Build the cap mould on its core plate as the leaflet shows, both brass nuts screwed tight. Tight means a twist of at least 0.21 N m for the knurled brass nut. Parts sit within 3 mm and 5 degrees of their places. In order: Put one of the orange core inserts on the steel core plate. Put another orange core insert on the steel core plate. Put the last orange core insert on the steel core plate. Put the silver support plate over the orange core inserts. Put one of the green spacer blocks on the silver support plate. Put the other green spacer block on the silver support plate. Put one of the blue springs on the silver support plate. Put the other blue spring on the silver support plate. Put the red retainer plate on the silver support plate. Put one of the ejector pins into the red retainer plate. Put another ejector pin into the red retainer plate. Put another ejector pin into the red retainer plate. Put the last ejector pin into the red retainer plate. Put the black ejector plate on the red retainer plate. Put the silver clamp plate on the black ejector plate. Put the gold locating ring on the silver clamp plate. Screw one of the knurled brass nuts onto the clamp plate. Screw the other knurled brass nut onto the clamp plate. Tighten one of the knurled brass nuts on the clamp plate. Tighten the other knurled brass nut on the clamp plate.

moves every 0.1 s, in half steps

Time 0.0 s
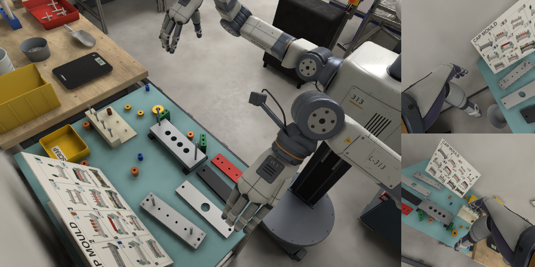C553 R493618425500600500429500430096t515488623i521606624m504606625r487607622l472604602e539632485 L530627302500600500571500570096t515512623i521394624m504394625r487393622l472396602e620611292

hold
B500497500
B500491502
B500482504
B499472505
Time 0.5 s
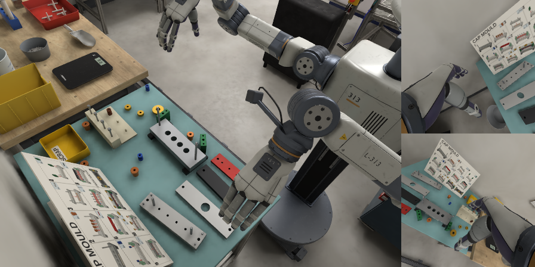C553 R490618426500600500429500429096t515488623i521606624m504606625r487607622l472604602e536632487 L528627304500600500571500571096t515512623i521394624m504394625r487393622l472396602e618611294

B498462506
B499454508
B499448510
B497442511
B496437512
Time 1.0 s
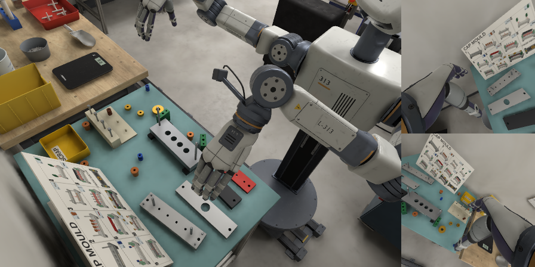C553 R473618439500600500431500427096t515488623i521606624m504606625r487607622l472604602e516632502 L514628318500600500569500573096t515512623i521394624m504394625r487393622l472396602e604611311

B496434512
B496430513
B495428513
B493429513
B493431513
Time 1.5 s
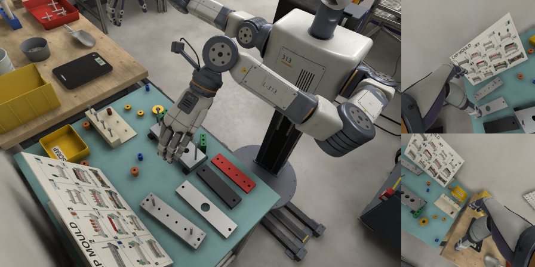C553 R444618461500600500435500424096t515488623i521606624m504606625r487607622l472604602e488632523 L492628342500600500565500576096t515512623i521394624m504394625r487393622l472396602e584611337

B494434513
B493437512
B492443510
B493449509
B494457508
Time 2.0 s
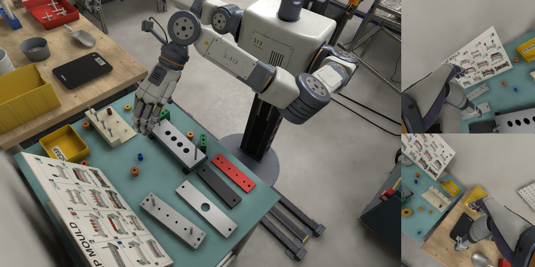C553 R423618477500600500438500421096t515488623i521606624m504606625r487607622l472604602e462632541 L475627361500600500562500579096t515512623i521394624m504394625r487393622l472396602e567611359

B495465507
B496474505
B497483503
B499492502
hold
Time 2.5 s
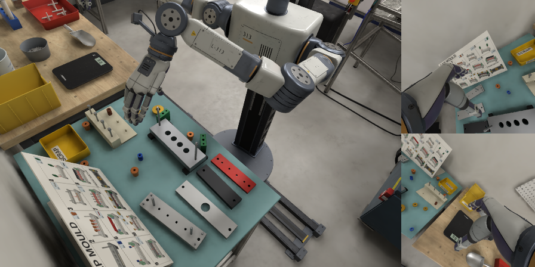C553 R415618482500600500439500420096t515488623i521606624m504606625r487607622l472604602e452632548 L469627367500600500560500580096t515512623i521394624m504394625r487393622l472396602e560611368

hold
hold
hold
hold
hold
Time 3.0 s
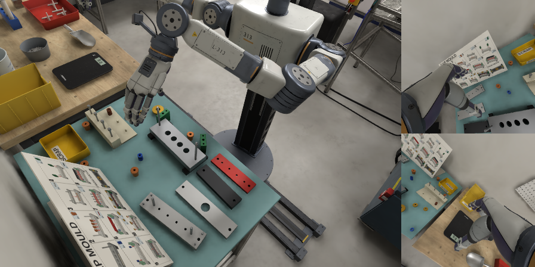C553 R416618482500600500439500420096t515488623i521606624m504606625r487607622l472604602e453632548 L470627366500600500561500580096t515512623i521394624m504394625r487393622l472396602e560611368

Ri501500500r500495501
Rm501500500r500472499l501485506
Ri502500500m502500500r501440477l505454502
Rr502441452l507437478
Rr505466447l506452454
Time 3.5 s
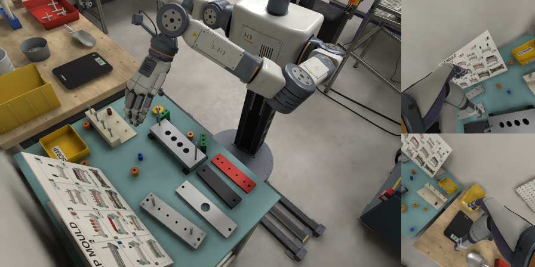C553 R416618482500600500439500420096t515488623i523605624m506606625r490542588l476547595e452632548 L470627366500600500561500580096t515512623i521394624m504394625r487393622l472396602e560611368

Rr503492467l504481457
Rr500499492l500499478
Rr500500498l501500496
Rr499500498l501500497
hold
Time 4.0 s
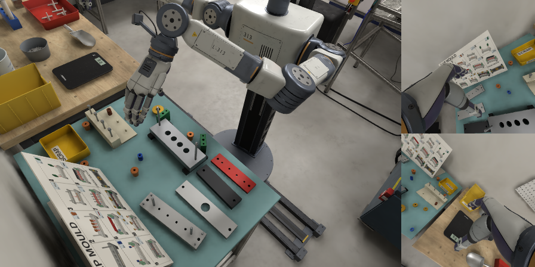C553 R416618482500600500439500420096t515488623i523606624m506606625r490540567l479538561e452632548 L470627366500600500561500580096t515512623i521394624m504394625r487393622l472396602e560611368

Rl500500498
Rl500500499
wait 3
Re500500500
Re500502500
Re488518482 Le500502500
Re477528470
Re471534457
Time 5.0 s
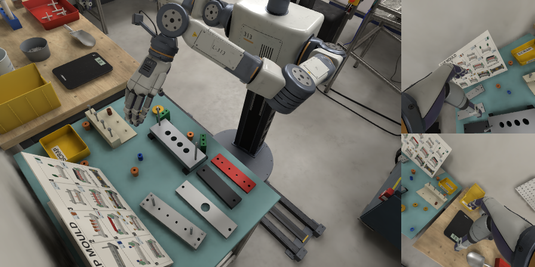C553 R416618483500600500439500421096t515488623i523606624m506606625r490540566l479539559e452634547 L470627366500600500561500580096t515512623i521394624m504394625r487393622l472396602e560611368

hold
hold
hold
hold
hold
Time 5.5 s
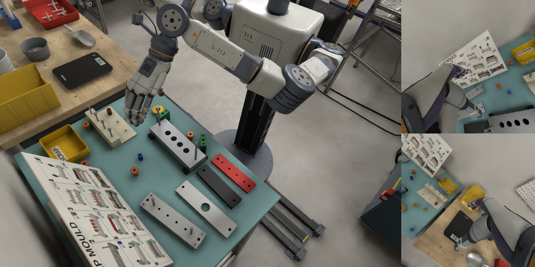C553 R416618482500600500440500420096t515488623i523606624m506606625r490540566l479539559e449637542 L470627366500600500560500580096t515512623i521394624m504394625r487393622l472396602e560611368

hold
R499496484t500511501i501485501m500488500e490500482 Le500500502
R497490468500502500500e478500462
R497488445t500513501i500487500m500488500e470500443
R494494422500504500500t500512500i500489500m500488500e470492435 Le502498500
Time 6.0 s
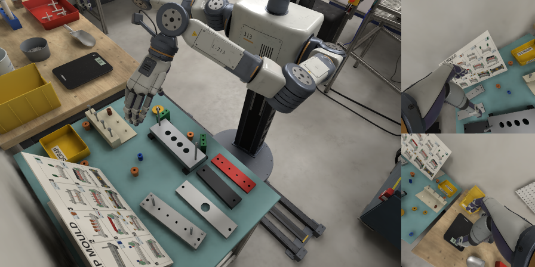C553 R415616474500600500439500421076t515501624i524590625m506593625r490540566l479539559e445637536 L470627366500600500560500580096t515512623i521394624m504394625r487393622l472396602e560611368

R494502399500504500500t500513500i500489500m500488500e474486434 Le500502500
R491506389500504500500t500512500i500495500m500488500e479480437 Le500504500
R491510389500504500500t500504500i500496500m500495500e484478440
R493512387498506500500t500504500m501496500e484484432
R493516387498506500500t500504500i500496500r500500499e484492424
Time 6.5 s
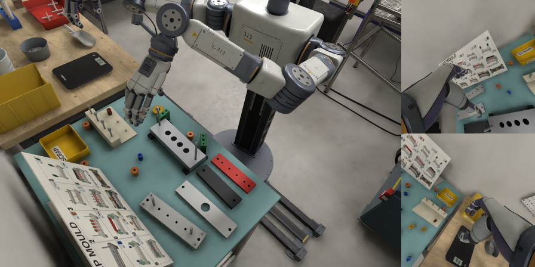C553 R413618446501600500435500424052t515513624i524580626m506580625r490540566l479539559e439633519 L470627366500600500560500580096t515512623i521394624m504394625r487393622l472396602e560611368

R493520387t500502500i500499500r500501500e487498419
R491524387500504500500t500505499i500497499m500496499r500500499
R493528387500504502500t500499500i500501500m499500500r500500501
R492530391498506502500i500501500m500501500
R494536391
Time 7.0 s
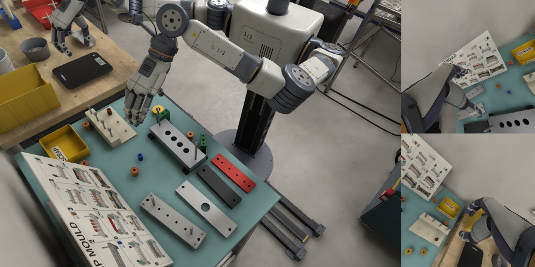C553 R410625418500600500432500426049t515515624i524579625m506579625r490540566l479539559e437632497 L470627366500600500560500580096t515512623i521394624m504394625r487393622l472396602e560611368

R492542393498504500500t500499500
R493550397500504500500
R492556402500506500500
R492564404
R494570409498504502500
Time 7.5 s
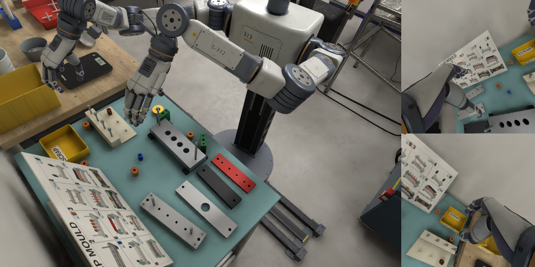C553 R408639392501600501430501429050t515514624i524579625m507580625r490540567l479539559e440635478 L470627366500600500560500580096t515512623i521394624m504394625r487393622l472396602e560611368

R495576415498504502500
R494584424
R494590432498504500500
R496598440
R495602448
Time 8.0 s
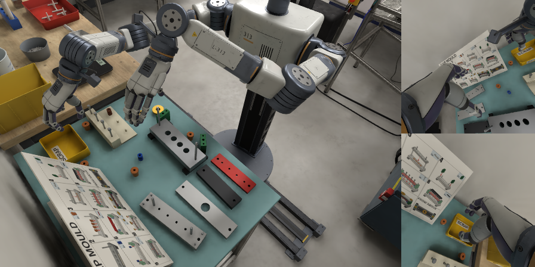C553 R407661374500600500428500431050t515514624i524579625m507580625r490540567l479539559e444643466 L470627366500600500560500580096t515512623i521394624m504394625r487393622l472396602e560611368

R495604458
R497610466500502500500
R499608474
R498596482
R500584490
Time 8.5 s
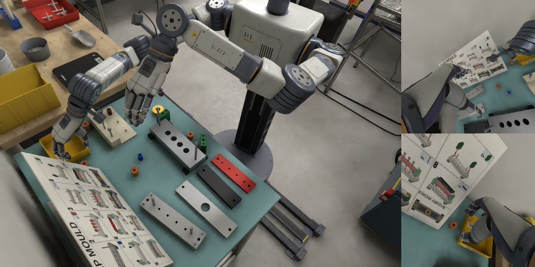C553 R406687367500600500427501431050t515514624i524579625m507580625r490540567l479539559e448654461 L470627366500600500560500580096t515512623i521394624m504394625r487393622l472396602e560611368

R499572494
R499562496
R500548498
R500532500e499510506
R500514500
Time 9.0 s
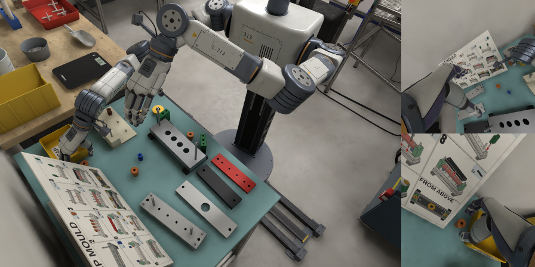C553 R406700366500600500427500431050t515514624i524579625m507580625r490540567l479539559e450660461 L470628366500600500560500580096t515512623i521394624m504394625r487393622l472396602e560611368

hold
hold
hold
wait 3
R502510500t500505500i500495500m500495500
R502518500
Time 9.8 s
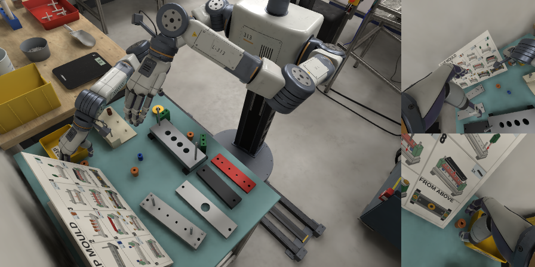C553 R406700366500600500427500431049t515515624i524578625m507579625r490540567l479539559e450660462 L470627366500600500561500580096t515512623i521394624m504394625r487393622l472396602e560611368

R502522500500502500500t500505500i500495500m500495500
R502520498t500504500i500495500m500495500
R502516498t500504500i500495500m500495500
R500512500t500504500i500495500m500495500
R500506500t500504500i500495500m500495500
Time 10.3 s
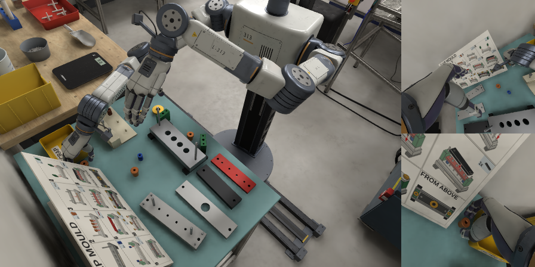C553 R407705366500600500427500432033t515522624i524570625m507570625r490540567l479539559e451662461 L470627366500600500560500580096t515512623i521394624m504394625r487393622l472396602e560611368

Rt500504500i500495500m500495500
Rt500504500i500495500m500495500
Rt500504500i500495500m500495500
Rt500505500i500495500m500495500
Rt500502499i500499499m500499499r500500499
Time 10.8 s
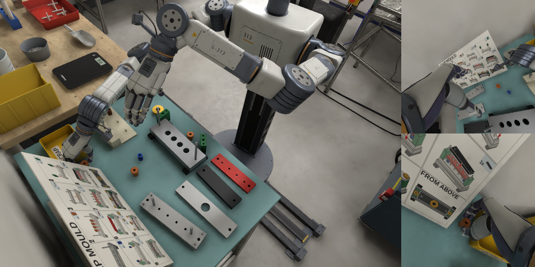C553 R407705366500600500427500432023t515526625i524564626m507564626r490540567l479539559e451663461 L470627366500600500560500580096t515512623i521394624m504394625r487393622l472396602e560611368

Rt500508498i499498499m499498498r500500498l500501499
Rt501512496i499496498m499495497r500500497l501500497
Rt501513497i499494499r500500497l501501497
Ri499493498m500494498r500500497
Rr500500497l501501498
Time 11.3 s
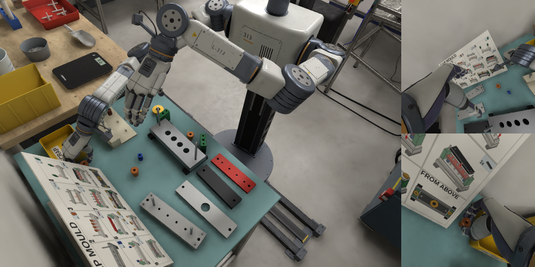C553 R407705366500600500427500432021t515528624i524564625m506564625r490540563l479539556e451663461 L470627366500600500560500580096t515512623i521394624m504394625r487393622l472396602e560611368

Rr500500497l500500498
Rr500500497l500500498
R500498500
R500486500r500501497l500501498
R500472500
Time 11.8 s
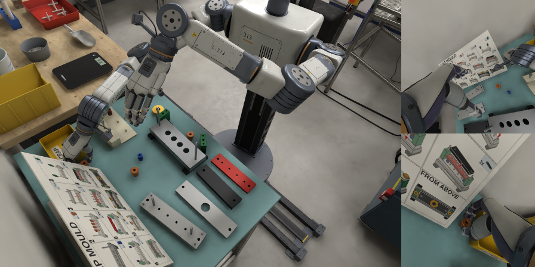C553 R407704366500600500427500432021t515528624i524563625m506564625r490540559l479540553e451662461 L470627366500600500560500580096t515512623i521394624m504394625r487393622l472396602e560611368

R502458502
R511450504t500512497r500501498l500501498
R534448507
R561450510
R589470516r500502499
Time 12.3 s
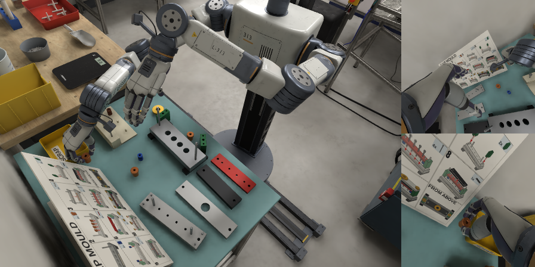C553 R413693367500600500427500432021t515528624i524563625m506564625r490541556l478542551e449660464 L470627366500600500561500580096t515512623i521394624m504394625r487393622l472396602e560611368

R602488520500500500500e492516530
R613502522e495518527
R610502520
R612502520
R610502520
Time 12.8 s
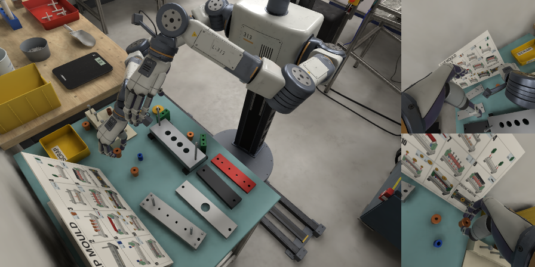C553 R440691372499600499427499432021t515528624i524563625m506564625r490543556l478542551e448665469 L470627366500600500561500580096t515512623i521394624m504394625r487393622l472396602e560611368

R613502522
R613502522
R614502519
R612502520
R612500520e522512467
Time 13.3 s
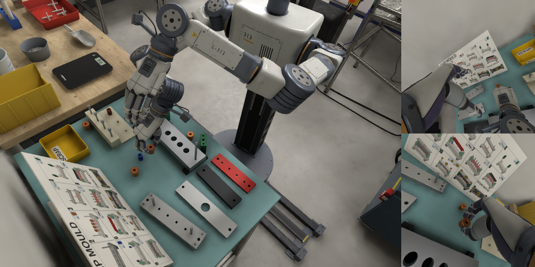C553 R468691377500600499427499432021t515528624i524563625m506564625r490543556l478542551e452670465 L470627366500600500560500580096t515512623i521394624m504394625r487393622l472396602e560611368

R608500521
R600500518
R585502515
R568502513
R555502509e515496474
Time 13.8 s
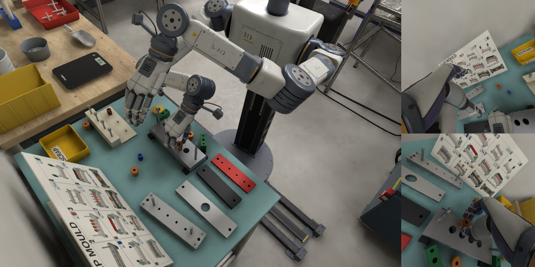C553 R491692381500600499427499432021t515528624i524563625m506564625r490543556l478542551e459673457 L470627366500600500561500580096t515512623i521394624m504394625r487393622l472396602e560611368

R534508505e503486485
R515512503e495486497
R502512502e495494503
hold
hold
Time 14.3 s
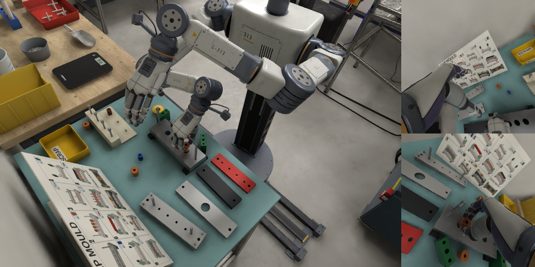C553 R496694381500600500427500432021t515528624i524563625m506564625r490543556l478542551e459671455 L470627366500600500561500580096t515512623i521394624m504394625r487393622l472396602e560611368

hold
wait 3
R502502500
R502506500
R502508500
R500506500
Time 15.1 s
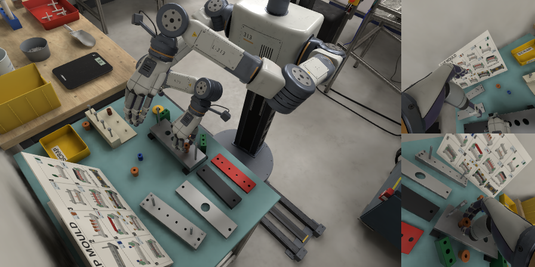C553 R496695381500600500427500432021t515528624i524563625m506564625r490543556l478542551e459672455 L470627366500600500560500580096t515512623i521394624m504394625r487393622l472396602e560611368

R500506500
R500506500
R500506500
R500502500
hold
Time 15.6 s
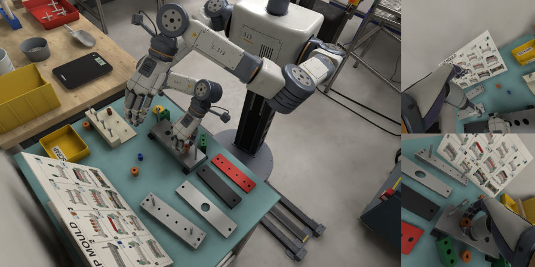C553 R496696381500600500427500432021t515528624i524563625m506564625r490543556l478542551e459672456 L470627366500600500561500580096t515512623i521394624m504394625r487393622l472396602e560611368

R500498500498498500500
hold
R500500500500500500500
R500502500
R500508500
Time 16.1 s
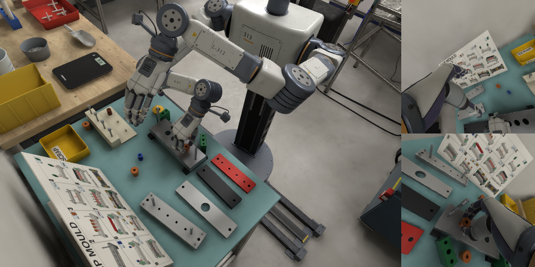C553 R496696381500600499427499432021t515528624i524563625m506564625r490543556l478542551e459673456 L470627366500600500561500580096t515512623i521394624m504394625r487393622l472396602e560611368

R500514500
R500516500
R500514500
R500510500
R500506500
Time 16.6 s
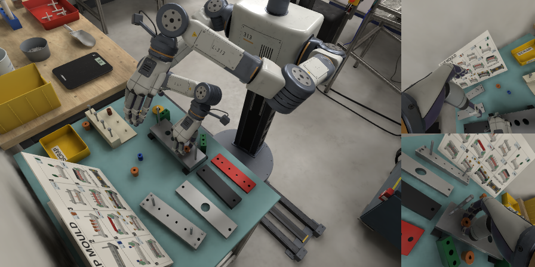C553 R496700381500600499427500432021t515528624i524563625m506564625r490543556l478542551e459674457 L470627366500600500561500580096t515512623i521394624m504394625r487393622l472396602e560611368

hold
hold
R500502500t500506498i499497499m500497499
Rt500499500i500499500m500499500
Rt500498500i500502500m500502500
Rt500496500i500504500m500504500
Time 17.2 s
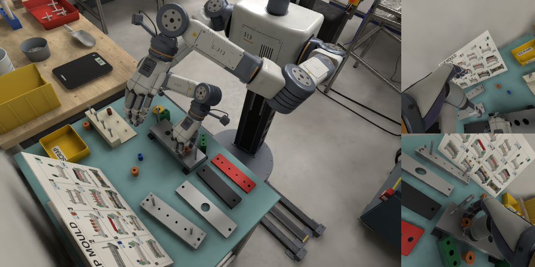C553 R496700381500600499427499432023t515527624i524564625m506565625r490543556l478542551e459674457 L470627366500600500561500580096t515512623i521394624m504394625r487393622l472396602e560611368

Rt500490500i500512500m500512500r500499502l500499501
Rt500484500i500515500m500514500r500497503l501498505
Rt500484500i500511500r500498506l500499504
Rt500487500i500507500m500506500r500499504l501498504
Ri500502500m500503500l500499504
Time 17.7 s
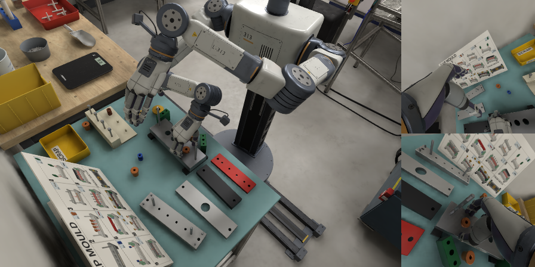C553 R496700381500600499427499432055t515509624i524579625m506579625r490541561l478540555e459674457 L470627366500600500560500580096t515512623i521394624m504394625r487393622l472396602e560611368

Rt500502500m500503500r500500502l501499504
R500492500t500506500l500501503
R498476500t500507500r500500502l500500502
R492458502500496500500m500499500r500500502l500500501
R480444504500492500500i500499500m500498500
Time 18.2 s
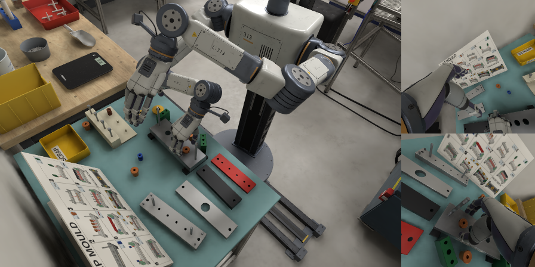C553 R496696381500600499428499431052t515513624i524580625m506582625r490541564l478539559e458673457 L470627366500600500560500580096t515512623i521394624m504394625r487393622l472396602e560611368

R458440513500486500500r500500502
R429442521500476500500e445458558
R406456528500468500500
R393470528500464500500
R390484531500460500500
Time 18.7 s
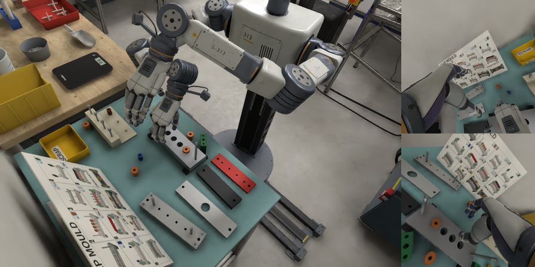C553 R477683387500600499445499417051t515514624i524579625m506580625r491540566l479539560e446664472 L470627366500600500561500580096t515512623i521394624m504394625r487393622l472396602e560611368

R390492531500460500500
R386496532500460500500
R386498532500460500500
R384500532500460500500
R388500531500460500500
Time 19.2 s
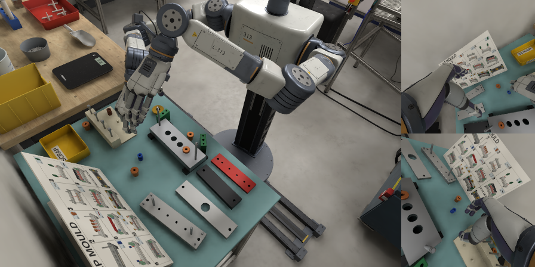C553 R449682395500600500477500403051t515514624i524579625m506580625r491540566l479539560e440659497 L470627366500600500561500580096t515512623i521394624m504394625r487393622l472396602e560611368

R388500531500460500500
R386500532500460500500
R386502532500460500500
R386504532500460500500
R390512531500460502500
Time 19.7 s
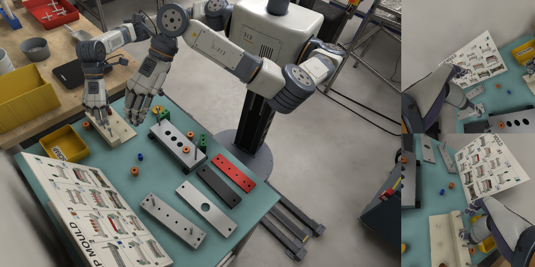C553 R420682404501600500512500401050t515514624i524579625m506580625r491540566l479539560e440656501 L470627366500600500560500580096t515512623i521394624m504394625r487393622l472396602e560611368

R390522531500460502500
R403536526500464502500
R420548520500470502500
R444554516500480502500
R468552511500488502500
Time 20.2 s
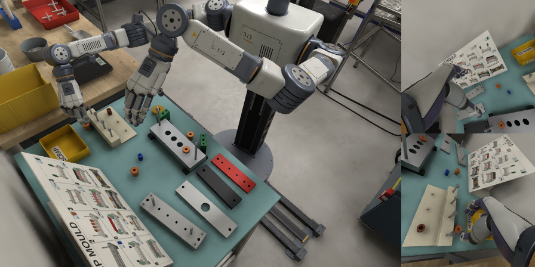C553 R398692410501600500539500408050t515514624i524579625m506580625r491540566l479539560e440655489 L470627366500600500560500580096t515512623i521394624m504394625r487393622l472396602e560611368

R485544505
R494536501
R500524500
R500512500
R500502500500500500500
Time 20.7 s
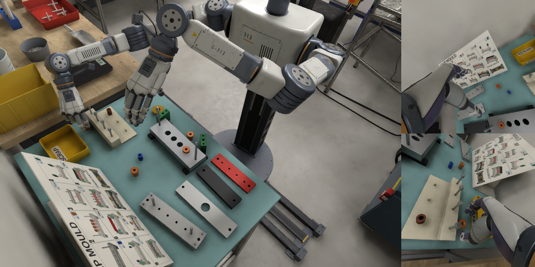C553 R396700411500600500541500409050t515514624i524579625m506580625r491540566l479539560e441658487 L470627366500600500561500580096t515512623i521394624m504394625r487393622l472396602e560611368

hold
hold
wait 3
R500510500t500504500i500495500m500496500
R500518500e500500502
R500522500t500504500i500495500m500496500
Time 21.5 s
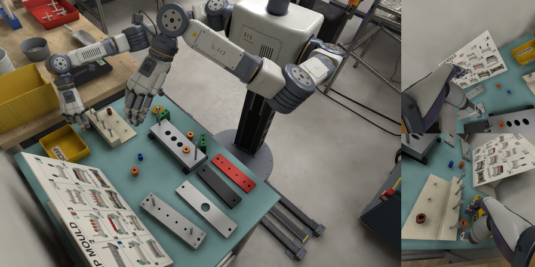C553 R396702411500600500541500409045t515517624i524576625m506577625r491540566l479539560e441658487 L470627366500600500561500580096t515512623i521394624m504394625r487393622l472396602e560611368

R498518500t500504500i500495500m500496500
R500516500i500495500m500496500
R500512500t500503500i500495500m500496500
Rt500503500i500495500m500496500
Rt500503500i500495500m500496500
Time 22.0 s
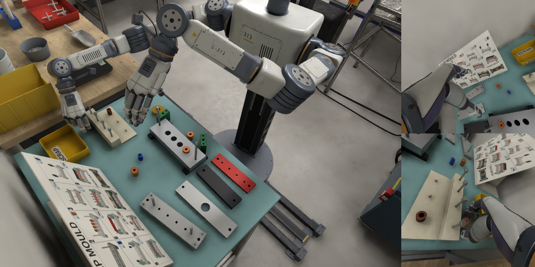C553 R396705411500600500541500409034t515521624i524568625m506571625r491540566l479539560e441659487 L470627366500600500560500580096t515512623i521394624m504394625r487393622l472396602e560611368

Rt500503500i500495500m500496500
Rt500504500i500495500m500496500
Ri500495500m500496500
Rt500504500i500495500m500496500
Rt500499500i500500499m500496500
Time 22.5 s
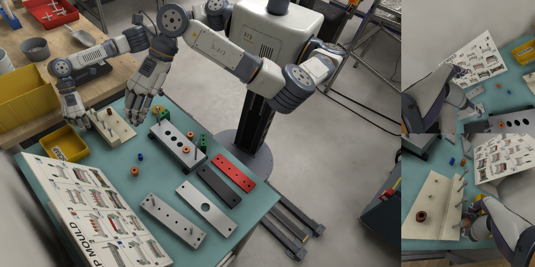C553 R396705411500600500541500409024t515525624i524562626m506565625r491540566l479539560e441659487 L470627366500600500560500580096t515512623i521394624m504394625r487393622l472396602e560611368

Ri499500499m500496500
Rm500496500
Rt500505500i499497500m500500499
Rt501510498i500495499m500499498r500500498l500501498
Rt500509498m500499499r500500497l501500497
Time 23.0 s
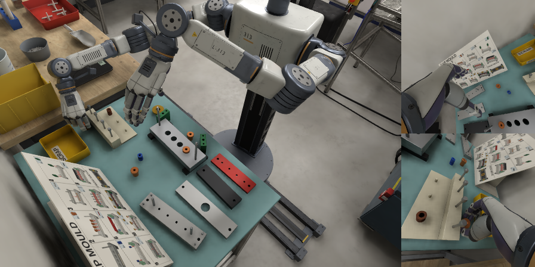C553 R396705411500600500541500409022t515525624i524562625m506563624r491541565l478539559e441659487 L470627366500600500561500580096t515512623i521394624m504394625r487393622l472396602e560611368

Rt500508498m500497499l501501497
R500498500t500508498i499495498r499500497l501501497
R500486500i499495499m500496499r499500497
R500472500t501508499l500500498
R502454500i499494499r500501497l500500498
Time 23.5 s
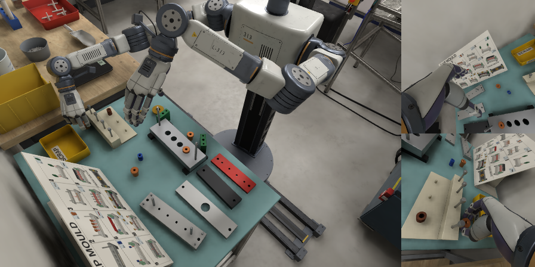C553 R396703411500600500541500409021t515526624i524562625m506563625r490540561l479540555e441658487 L470627366500600500560500580096t515512623i521394624m504394625r487393622l472396602e560611368

R504442499
R512422498500504500500t501511497r500501497l500501498
R524412495500510500500t501512497i498494498m500496498l500501498
R545408493500518500500t502513497i498493498r500501498
R567420490500526500500m500495498l500501498e491484557
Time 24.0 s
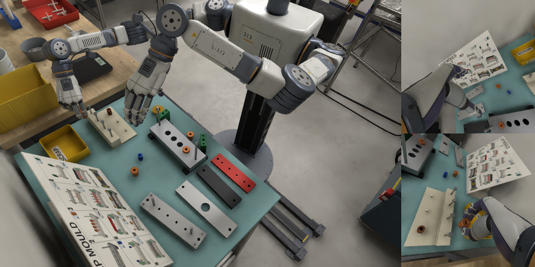C553 R401683410500600500535500406021t515526624i523561626m506562625r490542557l478541552e439653492 L470627366500600500561500580096t515512623i521394624m504394625r487393622l472396602e560611368

R583448487500534500500t501512497r500501499e496498562
R595474485500538498500e500504557
R599494484500540498500e501506547
R599498484500540498500
R601498483500540498500
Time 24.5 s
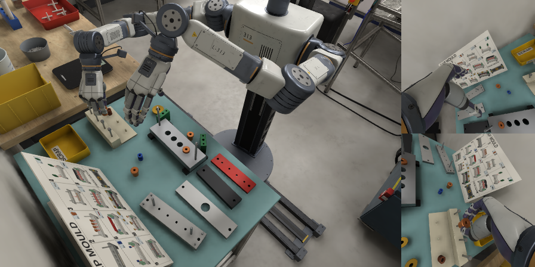C553 R424677406499600500503500400021t515526624i523561626m506562625r490542556l478542551e439653505 L470627366500600500561500580096t515512623i521394624m504394625r487393622l472396602e560611368

R601498483500540498500
R598500482500540498500
R598500482500540498500
R598500482500540498500
R597500484500540500500
